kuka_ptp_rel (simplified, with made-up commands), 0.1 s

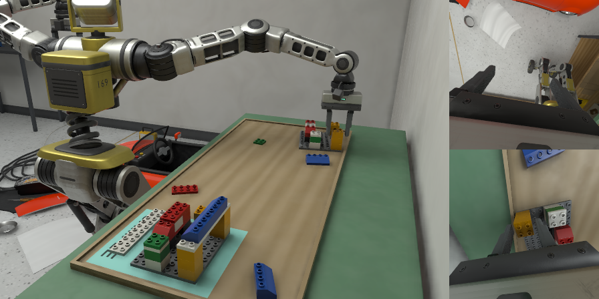R joints 112 45 101 59 62 76 70, 205 -729 891, 0 0 -100, -19 98 0, 44. L joints 14 113 12 118 123 -101 31, 288 364 1074, 0 0 -100, 0 -100 0, 110. Torso joints 338. Base. Camera -951 -834 1272, 86 36 -37, 38 -92 0

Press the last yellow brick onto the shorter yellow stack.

R: PTP_REL {A1 0.22, A2 -0.09, A3 -0.24, A4 0.18, A5 -0.04, A6 0.09, A7 -0.13}
